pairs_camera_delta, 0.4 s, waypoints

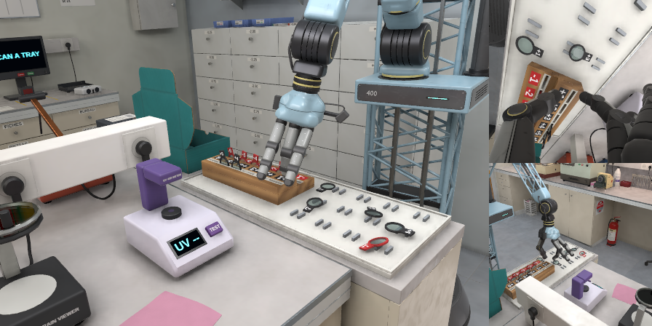R 107 4 908, -15 92 35, -37 28 -88, 32, tips 0 -29 176, 30 124 157, 0 27 178, -30 117 163. Camera 430, -5 -94 -35

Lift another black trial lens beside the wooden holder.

position x=+31 y=+27 z=-22 rotation rx=+4.4 ry=-23.8 rz=-23.2 grip=-1 thumb thumb_x=+0 thumb_y=+0 thumb_z=+0 index index_x=+0 index_y=-1 index_z=+0 middle middle_x=+0 middle_y=+0 middle_z=+0 ring ring_x=+0 ring_y=+6 ring_z=-5
